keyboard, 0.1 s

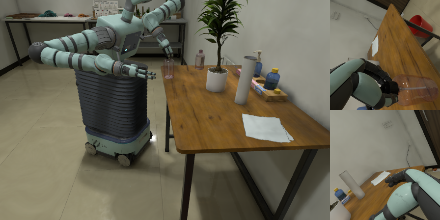R -65 306 876, 87 21 44, 45 0 -89, 81, tips 13 -10 103, 18 89 104, 3 90 105. L 26 299 1113, 37 91 21, -50 0 87, 21, tips 13 -21 105, 20 -55 106, 5 -54 105. Base. Camera 1180, 1 49 87, 100 -2 0

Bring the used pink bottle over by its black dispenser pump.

L> x15 B -1 5 -0.4
